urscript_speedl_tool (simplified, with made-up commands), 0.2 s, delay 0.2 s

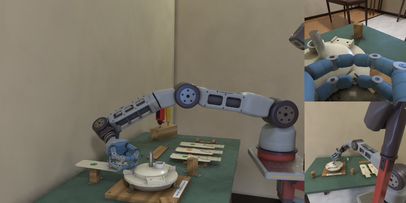R -80 369 1065, 50 35 -79, -85 1 -53, 0, tips 18 -8 130, 18 5 130, -18 11 130, -18 -12 130. Base. Camera 1264, 0 13 99, 100 0 0

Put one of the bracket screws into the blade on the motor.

speedl(in_tool([0.012, -0.001, -0.004, 0.00, 0.00, 0.00]), a=5)
rq_move(212)
set_thumb([0.000, -0.017, 0.002])
set_index([0.000, 0.030, 0.002])
set_middle([0.000, 0.019, 0.002])
set_ring([0.000, -0.013, 0.000])
set_base([0.000, 0.000, 0.00])
